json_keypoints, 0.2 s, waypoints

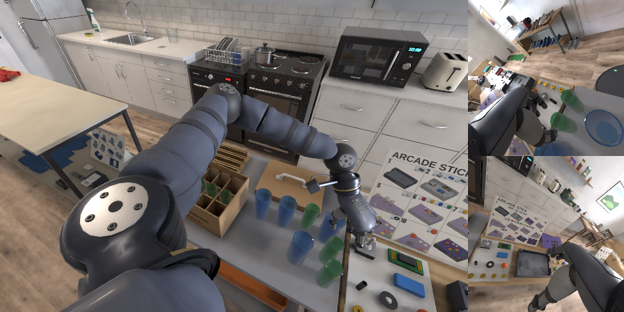R 451 -217 1270, 0 0 -100, 100 0 0, 96, tips 15 -12 123, 21 106 124, 4 106 125, -13 107 122, -28 104 102. L 487 102 956, 0 0 -100, 10 100 0, 29, tips 15 -17 125, 14 -77 126, 6 -44 74, -10 -41 66, -22 -39 59. Base. Head 54 42. Camera 99 68 1475, 43 60 -67, 81 -58 0
{"right": {"points": [450.8, -217.1, 1390.2, 392.8, -217.1, 1270.2, 508.8, -217.1, 1270.1], "thumb": [14.9, -12.0, 123.1], "index": [21.1, 105.7, 124.2], "middle": [3.9, 106.3, 125.3], "ring": [-12.5, 106.7, 121.6], "little": [-28.1, 104.4, 102.2]}, "left": {"points": [487.0, 102.1, 1076.4, 489.2, 126.2, 956.4, 484.4, 77.6, 956.5], "thumb": [14.6, -16.5, 124.5], "index": [14.5, -76.9, 125.6], "middle": [6.4, -43.7, 74.3], "ring": [-10.2, -40.5, 66.0], "little": [-21.8, -38.9, 59.1]}, "base": [0.0, 0.0, 0.000], "head": [0.948, 0.733]}

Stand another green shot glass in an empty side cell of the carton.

{"right": {"points": [450.8, -217.0, 1390.2, 392.7, -217.0, 1270.2, 508.7, -216.9, 1270.2]}, "left": {"points": [486.9, 102.9, 1076.3, 488.2, 126.8, 956.2, 484.0, 78.2, 956.4], "thumb": [14.6, -16.4, 124.5], "middle": [6.4, -43.7, 74.5], "ring": [-10.4, -40.8, 64.2], "little": [-21.2, -39.1, 57.7]}, "base": [0.0, 0.0, 0.001], "head": [0.946, 0.733]}
